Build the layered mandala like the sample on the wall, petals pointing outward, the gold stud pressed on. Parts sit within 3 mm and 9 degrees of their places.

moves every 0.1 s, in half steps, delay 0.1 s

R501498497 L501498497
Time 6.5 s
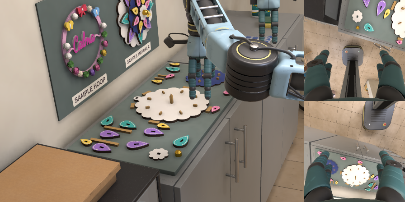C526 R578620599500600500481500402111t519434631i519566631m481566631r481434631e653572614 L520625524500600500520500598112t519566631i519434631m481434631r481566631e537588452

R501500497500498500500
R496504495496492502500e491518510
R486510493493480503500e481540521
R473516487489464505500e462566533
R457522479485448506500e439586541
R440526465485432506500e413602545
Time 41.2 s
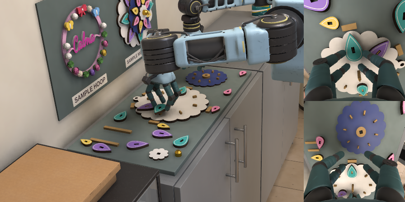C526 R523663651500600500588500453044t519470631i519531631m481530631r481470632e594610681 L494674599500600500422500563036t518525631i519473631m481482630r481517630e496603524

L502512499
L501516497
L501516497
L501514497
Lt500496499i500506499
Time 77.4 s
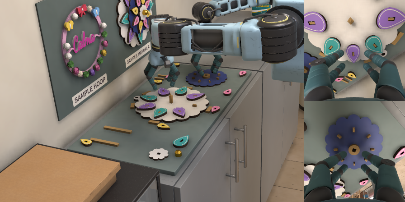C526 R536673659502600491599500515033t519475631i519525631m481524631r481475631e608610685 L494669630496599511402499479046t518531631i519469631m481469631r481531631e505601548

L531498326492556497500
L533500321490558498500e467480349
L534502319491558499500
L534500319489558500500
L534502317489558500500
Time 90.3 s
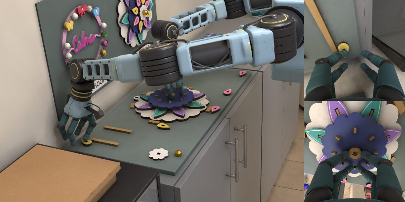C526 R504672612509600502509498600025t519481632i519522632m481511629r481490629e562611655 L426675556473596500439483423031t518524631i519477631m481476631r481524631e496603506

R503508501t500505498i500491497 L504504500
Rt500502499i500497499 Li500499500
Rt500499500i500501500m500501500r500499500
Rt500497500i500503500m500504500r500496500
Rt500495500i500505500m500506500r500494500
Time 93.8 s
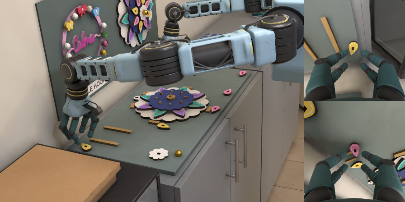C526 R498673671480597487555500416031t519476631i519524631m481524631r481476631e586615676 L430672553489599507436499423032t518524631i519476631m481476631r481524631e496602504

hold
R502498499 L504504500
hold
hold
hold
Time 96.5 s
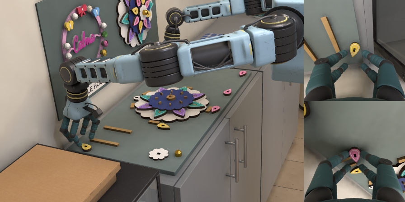C526 R498678671480597487555500416023t518481631i519520631m481518631r481484631e586617676 L430674553491599507436499423032t518524631i519476631m481476631r481524631e496602505

Rt500502500i500499500m500499500r500501500
Rt500504499i500497499m500498499r500502499
Lt500499500
R501492497i500496499
R501480497 L504498498500502500500
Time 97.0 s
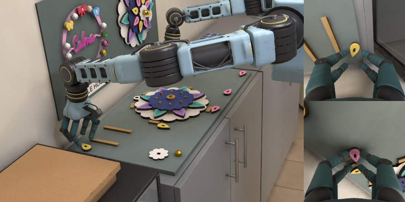C526 R499678671480597487554500416021t518482631i519520631m481515630r481487630e586617676 L430674553491599507436500423031t518524631i519476631m481476631r481524631e496602505

R499456492500502500500 L504498498500506500500
R496438480500508500500 L504498500502510499500
R487438443500524500500 L503498501503514501500
R477452403500540500500 L503498501501514502500
R468472366500556500500 L503498501500516500500
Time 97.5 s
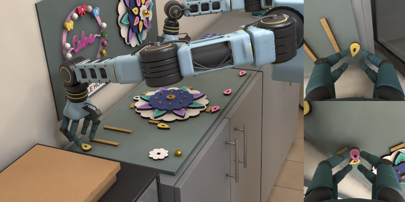C526 R497669666479597489548500412021t518482631i519520631m481515630r481487630e586614677 L431674554491599508431500427031t518523631i519476631m481476631r481524631e496602505

R461486341500568500500 L504498500500516500500
R458494329498574501500 L504500500500516500500
R459498324499576503500 L504500500500516500500
R464502331499572503500 L503498501500516500500
R468504346499566503500 L503498501500514500500
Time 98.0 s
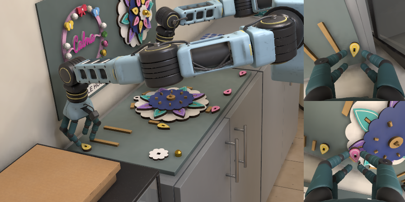C526 R488667631476597501497501400021t518482631i519520631m481515630r481487630e570616664 L431674554493599509423500436031t518523631i519476631m481476631r481524631e496603505

R477504384499550503500 L503498503501510502500
R486504426499534503500 L505498502501506502500
R495502463
R500500485498508501500 L505496502500502500500
L503496501
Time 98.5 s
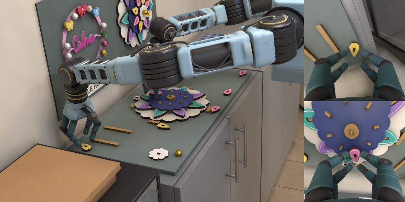C526 R485668615476597507473500404021t518482631i519520631m481515630r481487630e562617653 L431674554492599510420500440031t518523631i519476631m481476631r481524631e496603505

hold
hold
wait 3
R503500503
hold
hold
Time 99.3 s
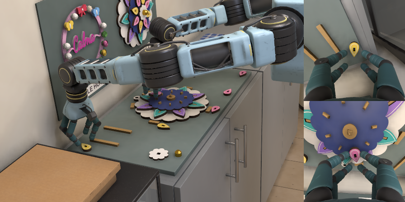C526 R485668615476597506473500404021t518482631i519520631m481515630r481487630e562617653 L431674554493599510420500440031t518523631i519476631m481476631r481524631e496603505

R503498503
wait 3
R504500500498498501500 L504502500
R505504502494498502500 L504504500
R505508502494498502500 L504512500
R503512503494498502500 L504516500
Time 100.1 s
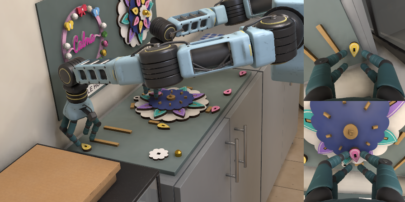C526 R485669615476597505474498403021t518482631i519520631m481515630r481487630e563617654 L431675554493599510420500440031t518523631i519476631m481476631r481524631e496603505

R503516503 L504520500
R503516501 L504522500
R503514501 L504518500
R503510501t500501500i500497499 L503512501t500495500i500506500m500506500r500494500
Ri500499500 L503506501i500511500m500511500r500489500
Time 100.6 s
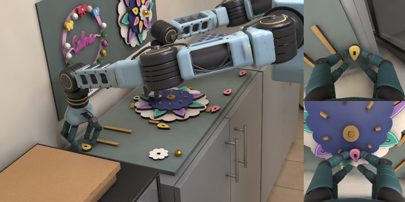C526 R485672615475597503475496403021t518482631i519520631m481515630r481487630e564619654 L431679554493599510420500440031t518523631i519476631m481476631r481524631e496605506

Rt500499500i500501500m500501500r500499500 Lt500495500m500505500r500495500
Rt500497500i500503500m500504500r500496500 Lt500495500i500506500m500506500r500495500
Rt500496500i500503500 Lt500499500i500503499m500501500
Lt500498499i500505498m500504499r500496499
Ri500500499
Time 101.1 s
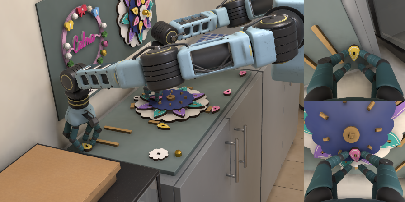C526 R485672615475597503475496403026t518480631i519523631m481518630r481484630e564619654 L431679554493599510420500440021t518518632i519480632m481485631r481515631e496605506

Rt500498500i500499500 Lt500497499i500507498m500504499r500496499
Rt500498500 L502500499
R503496501 L501492497
R503490501 L502478499
R502478504 L509446505500502500500
R505466511503502501500i500501500m500503501r500495501 L521416515500508500500
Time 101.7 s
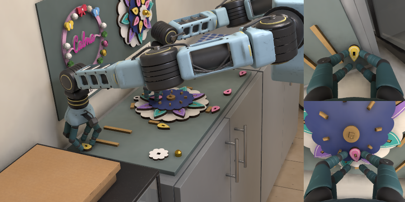C526 R485672615475597503475496403028t518477630i519522631m481519630r481483630e564619654 L431678554493599510420500440020t518518631i519481631m481489630r481511630e496605506

R506466530504504500500r500494501 L550408542500524500500
R508474549507508501500m500503501 L581416568500542500500
R505486569507512501500m500502500 L612442596500558500500
R507492584510514502500t500500501 L632468614500570500500e497480514
R508496592512514502500m500501500r500499500 L644486622500576500500
